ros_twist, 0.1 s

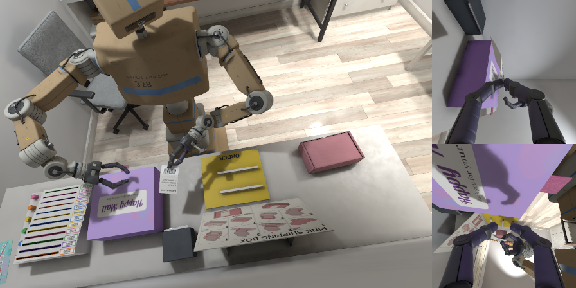R 466 -175 976, 0 71 -70, -99 -8 -8, 22, tips 0 -19 146, 0 19 146. L 446 19 980, 74 -67 -9, 7 -5 100, 0, tips 0 6 145, 0 -6 146. Base. Camera 772 272 1767, -45 -7 -89, 9 99 -12

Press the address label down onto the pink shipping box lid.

right_twist: {linear: {x: -0.005, y: 0.003, z: 0.003}, angular: {x: 0.00, y: 0.00, z: 0.00}}
right_gripper: {position: 0.022}
right_thumb: {thumb_x: 0.000, thumb_y: 0.000, thumb_z: 0.000}
right_index: {index_x: 0.000, index_y: 0.000, index_z: 0.000}
left_twist: {linear: {x: -0.005, y: 0.003, z: 0.002}, angular: {x: 0.00, y: 0.00, z: 0.00}}
left_gripper: {position: 0.000}
left_thumb: {thumb_x: 0.000, thumb_y: 0.000, thumb_z: 0.000}
left_index: {index_x: 0.000, index_y: 0.000, index_z: 0.000}
cmd_vel: {linear: {x: -0.001, y: 0.265}, angular: {z: 0.15}}
